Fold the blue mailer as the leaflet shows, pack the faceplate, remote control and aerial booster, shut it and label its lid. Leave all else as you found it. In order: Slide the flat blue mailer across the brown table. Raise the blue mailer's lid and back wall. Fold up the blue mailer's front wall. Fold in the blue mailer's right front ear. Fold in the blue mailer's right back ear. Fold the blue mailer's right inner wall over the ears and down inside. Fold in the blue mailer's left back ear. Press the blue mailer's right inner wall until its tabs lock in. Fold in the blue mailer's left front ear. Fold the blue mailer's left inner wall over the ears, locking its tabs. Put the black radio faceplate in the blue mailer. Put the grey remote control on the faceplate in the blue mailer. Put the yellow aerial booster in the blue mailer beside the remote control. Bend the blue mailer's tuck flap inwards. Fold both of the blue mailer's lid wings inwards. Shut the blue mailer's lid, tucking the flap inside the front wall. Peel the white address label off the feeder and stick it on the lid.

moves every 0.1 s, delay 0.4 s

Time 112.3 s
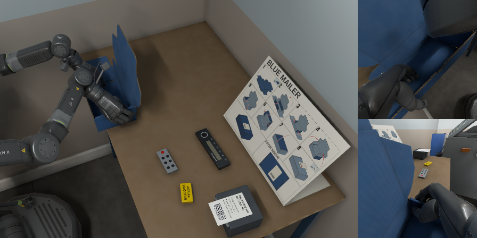C551 R456758460553579530550499414004t516538623i521558625m504556625r488555621l473555609e397723394 L410764493483597481403481487060t515490624i521416626m504415624r488418622l473414610e320727485

R501519503t499509497m500495498 Lm499486504r499497500
R500519503t497508497i499493497 Lm499487504
R500520503t497510496i500494498m501497499r500499500 Lt499500500r499497500
R500520503500500500500e499502500 Lm500488504
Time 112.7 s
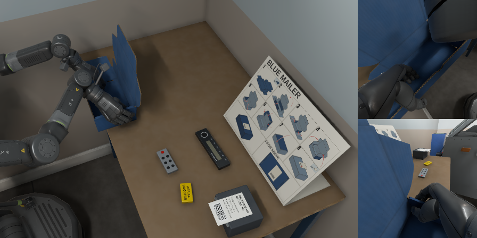C551 R455760460553579530551499414004t519538623i521558625m504556625r487555621l473555609e397723393 L410764493483597481403481487059t515489624i521416626m504414624r488419622l473414610e320727485

Rt497510497 Lm500489504
Lr500497500
Rt497509497i499494498 Lt500500501m500490505
Lm500491505
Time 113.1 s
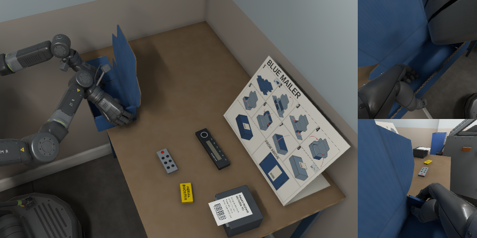C551 R455761460551581530551500414004t520538623i521558625m504557625r487555621l472555609e397722394 L410764493483597481403481487059t515489624i521416626m503414624r488417622l473414610e320727485

hold
R501517502 Lt500499500m500494503r500501500l500501500
L493522499496500507500t500493500i500503500m500500501r500505500l500504500
R501513502500500496500t497507498i500494499 L493521499493500506500t500492499m500501500
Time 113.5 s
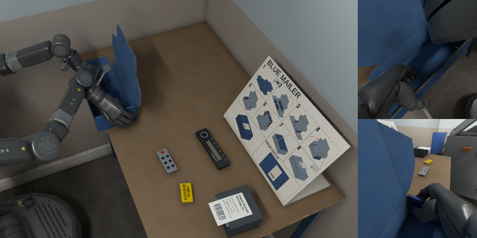C551 R455762460550581529551500414004t519539623i521559625m505557625r487556622l472555609e398721394 L410764494484597481403481487060t515491625i521416626m504414625r488416622l473414610e321727485

R501509502498499495500t497506498i500495499 L493519500490501505500m500502501r500505500
R502503503497499495500t497505498m500496499 L492517501487501503500
R502496503495498494500 L491515501486501502500t500495499i500504499m500504501r500507501l500504500
R502493503492496493500m500497499 L491515501489500503500t499497500i500502500m500503501
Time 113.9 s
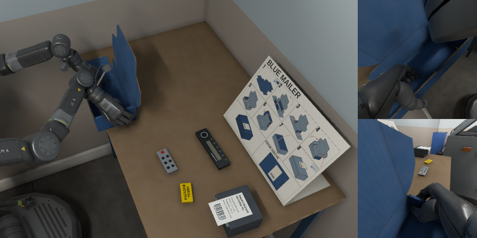C551 R455762460550582529551500414004t519539623i521559625m505558625r487556622l472555609e398721394 L410764494484597480403481487058t515489625i521418626m504415624r488416621l473417610e320727485

R501492503488494492500 L492515499493500505500t499500501
R500493503485493492500i499496498e503490507 Li500499500
R500495503484492492500t500506498m500499499e504489507 Lt498501501i500499500m500500501
R500496502484492492500e504489507 Lt498500500
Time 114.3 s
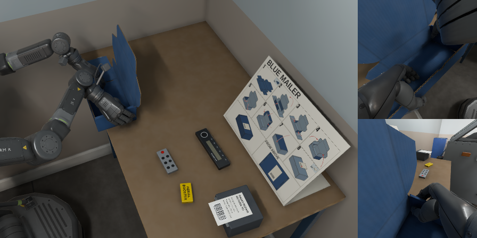C551 R455761460552582525554492416005t518538623i521559625m504557625r487555621l472555609e398721394 L410764494488594469402484490049t517484624i521421625m504418625r488418620l473420610e319728486

R499498501484493493500e502491507 Li500499500
R500500501488495495500
R500503500493497497500e500496504 Lt499499500i500499500
R500506500 Lm500499501
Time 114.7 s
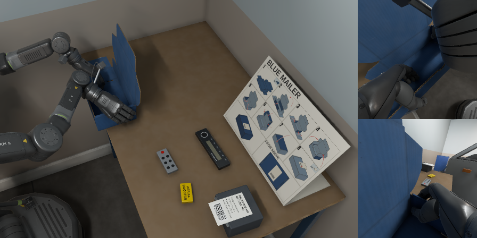C551 R456759461558580514560470426006t517537623i520560625m504555625r487554621l473555609e399718397 L410764494488594467402484491053t516488625i521420625m504418625r489420620l473422610e319728486

R500508500
R499509500e499499503
R499511500e499498503
R500513499e498499503
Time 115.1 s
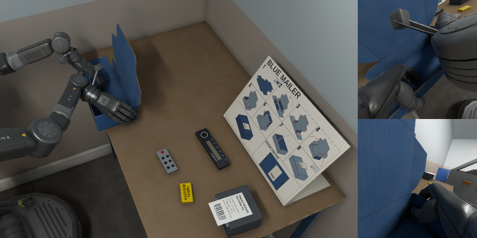C551 R456760461563578506562456435007t518536624i520561625m504555624r487554621l473555609e399715399 L410764494488594467402484491054t516488625i521419625m504418625r489420620l473422610e319728486

R500512499t499504499m500499500e497500503
Rt497504499
hold
hold
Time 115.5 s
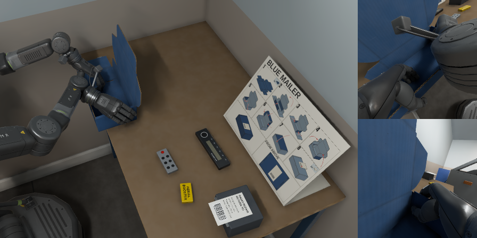C551 R456761461563578506562455435005t519539623i520562626m504555624r487554621l473555609e399714400 L410764494488594467402484491055t516488625i521419625m504418625r489420620l473422610e319728486

R501513499t497503499
R501514499
R501516499501499498500
R501518500t497502500
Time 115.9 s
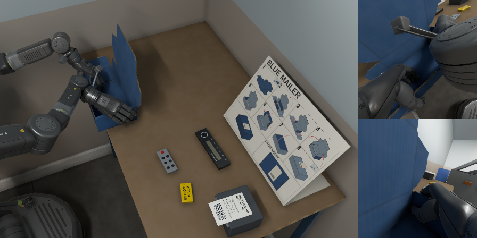C551 R455762461561579506562456436005t519540623i520563626m504556625r487554621l472555609e400713401 L409764494488594467402484491054t516488625i521419625m504418625r489420620l473422610e319727486

R501519500
R501520500
Ri500492498
Rl501500500
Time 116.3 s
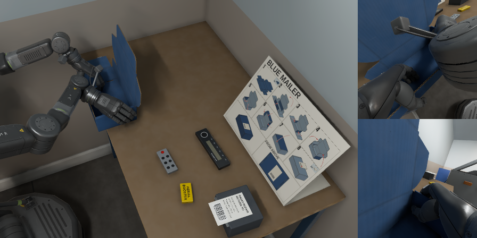C551 R455762461561579505563456436005t519540623i520563626m504556625r487554621l472555609e399713401 L409764494488594467402484491054t516488625i521419625m504417625r488420620l473422610e319727486

Lr499502501
hold
hold
R502515499504500496500t498509497i500487497m500497499r500499500
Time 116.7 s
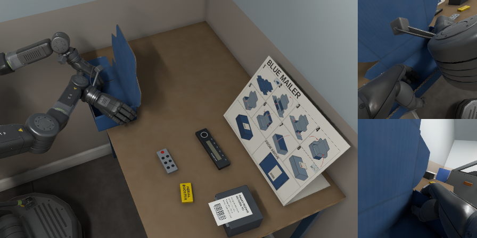C551 R455762461560580505564456437005t519540623i520564626m504556625r487554621l471555609e399713402 L409764494488594467402484491054t515487625i521419625m504417625r489422620l473422610e319727486

R502510499505501497500t499518492i500482495m500494498r501498499
R502504499507501498500t500524488i500479492m500492496r501497499
R502498500509502499500
R502495500513502502500t500524488i499478492m500492496l501499500 L494515499
R502494500515502504500i499479493
R501494499516501507500i499480493 Lt499499500
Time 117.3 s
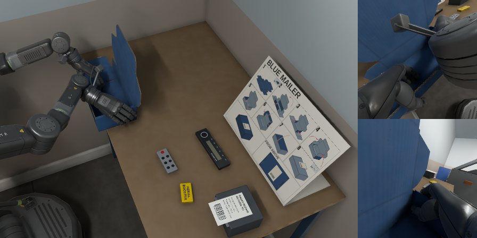C551 R455762461558581507564460435003t519541623i521563626m504555625r488552620l471555609e400713400 L409764494488593467402484491054t515488625i521419625m505418624r489423620l473422610e319727486

R500495498516501508500
R501495498517502509500e513503478 Lt499499500i500499500r499498502l500498500
R501496498517502510500t502526486i498483493e512502479 L493514499t500501500i500497500m499497501r499495501l500495500
R501496499516502510500 L494511499t500504500i500494500m499494501r499491501l501493500
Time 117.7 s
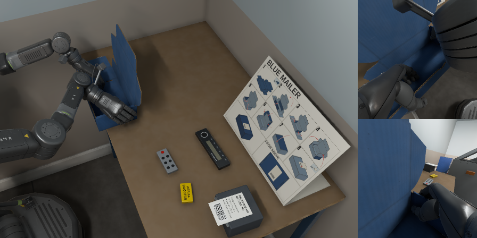C551 R456761461552583519564477426003t518540623i522561626m503555625r488551620l472554609e404714395 L410764494488593467402484491055t516489624i521419625m505419624r489424620l473422610e319728486

R500497499514502509500t503528486i499485494r500498499 L494508499t500501500i500497500m499496501r498491502l500493500
R499498500509501506500i499487495 L495505499t500506500i500494500m499491502r498486502l500492499
L496502499t500503500i500498500m499493502r498486502l500496499
L497500499t500506500i500494500m499487501r498482501l500495498
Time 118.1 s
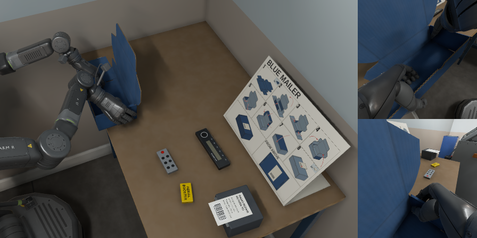C551 R456760461543583535563500422003t517538624i521558625m503555625r488552621l472554609e408715388 L409764494487593466402484491057t515490624i521417625m505418624r489423620l473418610e319727486

R498498501501500501500 L498497499t500501500i500498500m499490501r498483500l500498499
Rt506529486i500488496 L499495500t500505500i500494500m499485500r498480499l500495498
R498499499 L500491499t500503500i500498500m499491500r498482499l500499500
R500500495 L499481499t500505500i500496500m500495500r498484498l500497499
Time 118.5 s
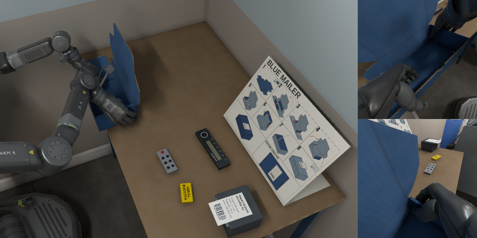C551 R456760461538582543561512422004t516538624i520558625m503556625r488554621l472554609e410716384 L408763494485593466402481491067t515495624i521412626m504414625r488419621l473410609e319727486

R502499489 L498470498t500502500m501503500r499492499l500498499
R504499481 L497461499m501505500r501501500
R505500475 L496460499501499500500t500498500i500501500m501501500r502506502l499500500
R507501472 L495468502502497499500m500504500r502509502l499499500
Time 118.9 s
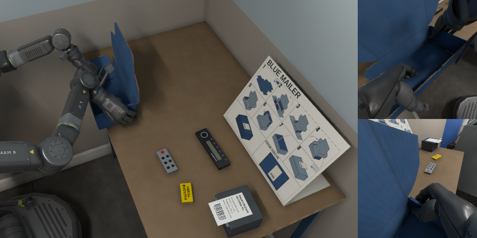C551 R456760461538582543561513422004t517538624i521558625m503556625r488553621l472554609e410716383 L408759494484592465403479491083t515501624i521406626m503399626r486394620l472405607e320726487

R507499473e509501475 L494480504503495498500t500494501i500502500m500501500r501513501l500501500
R505499480 L493492507504494497500t500498500i500501500r500503500
R503499487 L493500508505493496500t500496500i500504500m500505500r500504500l500503501
R501499494 L493503508505492496500m500505500r500505500
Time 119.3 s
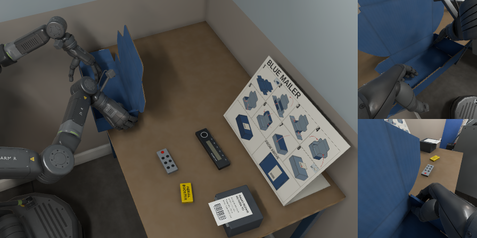C551 R458760453537582543561513422003t518539624i521559626m503555625r488552620l472554609e413718375 L407745494485593466403480489081t515500624i521406626m504403626r487398621l472406608e320723490

L492504508506491496500t500497500i500504500r500508500l500504501
Rt504529485i499486495m501493497 L492504507506492496500t500496500i500504500m500505500r500505500l500503501
L492504507506492495500m500505500r500505500l500505501
L492504507505492496500t500497500i500504500m500505500r500505500
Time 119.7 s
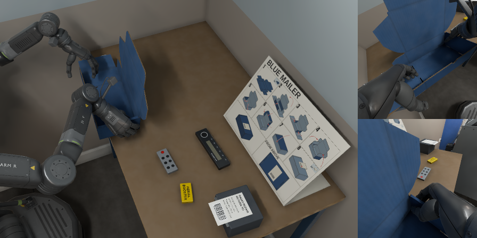C551 R460760447537582543561513422003t518539624i521559626m503555625r488551620l472554609e414718369 L405744497491595470403485480073t515496625i521409626m504407626r488404622l472408608e317724491

L492504506505492496500t500497500i500504500m500505500r500505500l500503500
L493504505505494497500t500497500i500504500m500505500r500504500
L495503503504496497500t500497500i500501500m500501500
Lt501487499i500506499m500503499
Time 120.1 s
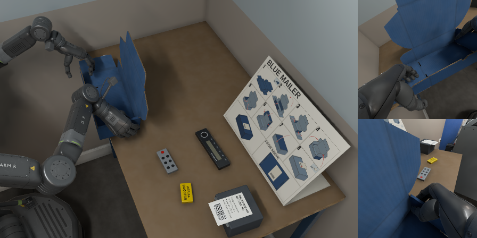C551 R460760447537582543561513422003t518539624i520559626m503555625r488551620l472554609e415718369 L403746501501597477406493468064t515492625i521413626m504413626r488412622l472413609e310729490

L499499500500499500500t500499500i500501500m500501500
R499499499 Lt500491499i500506499m500504499
L500499499500500500500t499505500i500498500m500499500
Lm500499500
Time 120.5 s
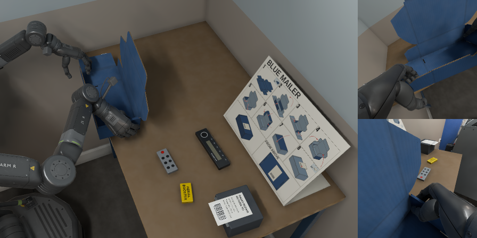C551 R460760447537582543561513422003t518539623i520559626m503555625r488551620l472554609e415718369 L401747503506598483408499460057t515489625i521417626m504417626r488417622l472415609e305732489

L499499499t500506500
hold
hold
R498498498
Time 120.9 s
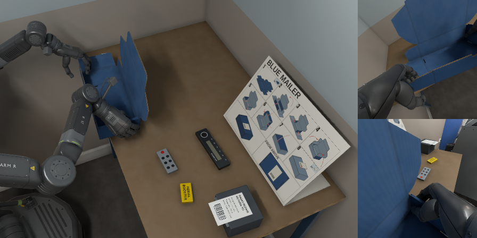C551 R460760447537582543561513422003t518539623i520559626m503555625r488551620l472554609e415718369 L401747503506598483408499460052t515486624i521419625m504418625r488417622l472415609e305732489

R498496497 L498498499
R498496497t505529485i500487495
hold
hold
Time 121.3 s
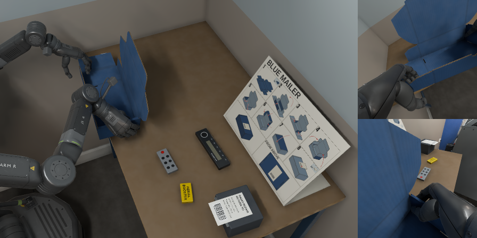C551 R460760447537582543561513422003t518539623i520559626m503555625r488551620l472554609e415718369 L401747503506598483408499460055t515488624i521418625m504418625r488417622l472415609e305732489

hold
R499499500499500500500t504527486m501494498
R499499500498499499500t504525488i500489496
R499500501496499497500t504523489m501495498
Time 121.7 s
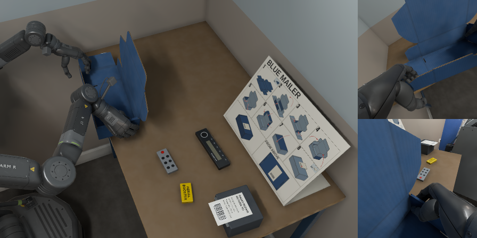C551 R460759446537582543561513422003t519539623i521559626m503555625r488551620l472554609e415718368 L400747503506598483408499460055t515488624i521418625m504418625r488417622l472415609e305732489

R500500500494498496500t503522490i499490497r500499500
R500500501493498496500t503521490i499491497m500495498
R500500501493498496500
R500501501494498496500t503520491
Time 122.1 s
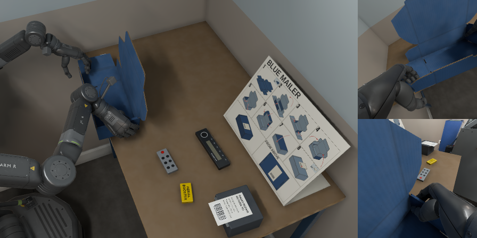C551 R460759446538583542562511422003t519539623i521559626m504555625r488551620l472554609e415718369 L400747503506598483408499460055t515488624i521418625m504418625r488417622l472415609e305732489

R500501500494498496500
R500503500496499497500i500492498m501496499
R499505500498499498500
R499505499
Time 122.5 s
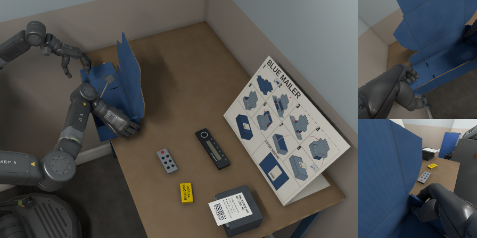C551 R460760446542584534564499423004t519539623i521560626m504556625r488551621l472554609e414717372 L400747503506598483408499460055t515488624i521418625m504418625r488417622l472415609e305732489

R499503499
Ri499490497m500495498r500499499
hold
R500502499
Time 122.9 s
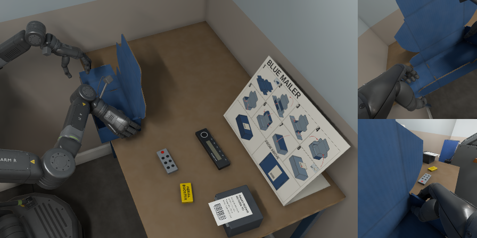C551 R460762447545584531566492425003t520540623i521561626m504556625r488551621l472554609e413718374 L400747503506598483408499460055t515488624i521418625m504418625r488417622l472415609e305732489

Rt501518492
hold
L500505500499500500500
L501516502497500499500
L503529505496500498500
L506539507496500498500
L513536508497501498500
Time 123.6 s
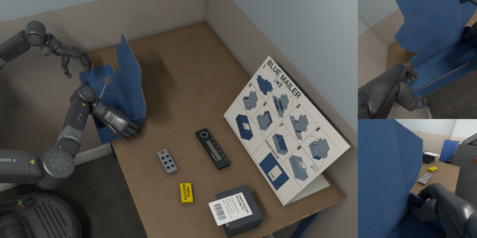C551 R461762447545584531566492425003t520540623i521561626m504556625r488551620l472554609e413718374 L400747503506598483408499460055t515488624i521418625m504418625r488417622l472415609e305732489

Rt500518492 L522525508
L532511506
L537503501
Rt499518492r500501501 L537499492e533485497
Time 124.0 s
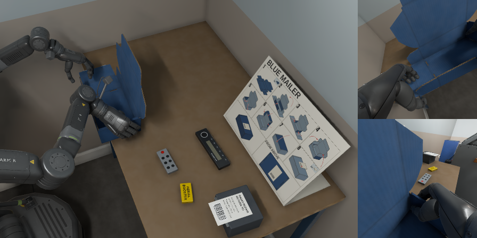C551 R460762447545584531566492425003t520540623i521561626m504556625r488551620l472554609e413718374 L402760505508597478408498460055t515488624i521418625m504418625r488417622l472415609e304734486

L535498484e529485499
L529498476e522490495
L521499468
L512498464
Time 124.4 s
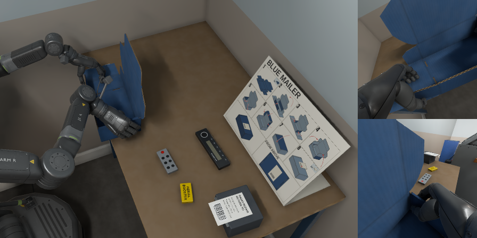C551 R461762447545584531566492425003t521540623i521561626m504555625r488550620l472554609e413718374 L415765507508597477408499461056t515489624i521418625m504418625r488417622l472415609e317729485

L502498467t501498501
Rt496518492m500498499r500499500 L494497486t501497501e492502505
L489497516e490494519
L485497543t502497500e489489525
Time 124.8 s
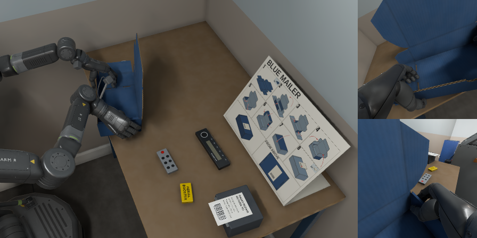C551 R461762447545584531565492425003t522540623i520561626m504554625r488552621l472554609e413718374 L426765497509597477408499461057t514490624i521418625m504418625r488417622l472415609e324728482

L482498554
L484498556t500499499
L491499554t499501499
Rt495518492m500497499r500499500 L505498547t499501500
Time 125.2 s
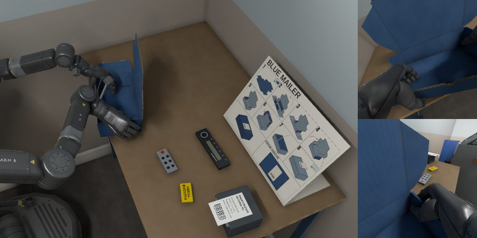C551 R461762447545584531565492425003t522540623i520561626m504554625r488551621l472554609e413718374 L425764493509597478408499461055t515488625i521418625m504418625r488417622l472415609e321728484

L522498535
L529498514
L523499490
L506500476
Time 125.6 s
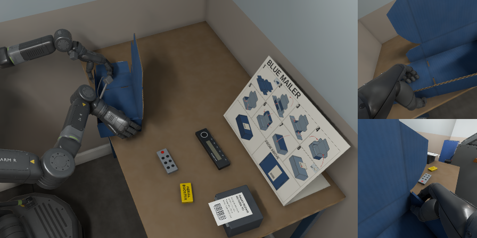C551 R461762447545584531565492425003t521540623i521561626m504554625r488551621l472554609e413718374 L419764515509597477408499461054t516488624i521418625m504418625r488417622l472415609e319723492

L487499474
Rm501494497r500498499 L474499474t500501500
L473500470
L481502466t500503500i502497501m500497500r500498500l500498500
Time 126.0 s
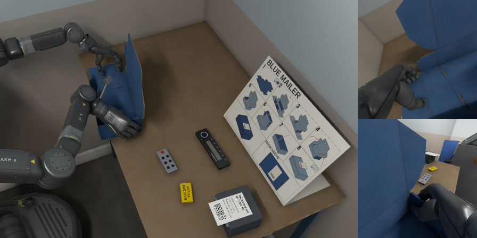C551 R461762447545584531565492425003t520540623i521561626m504555625r488550621l472554609e413718374 L428764523509597477408499461055t515488625i521418625m504418625r488417622l472415609e331712491

L495502463i503496501
L506501463t500505500i503493500m500495500r500495500l500496500
L512500466i503494500
L512499472t500505500i502493500m500496500r500495500l500496499
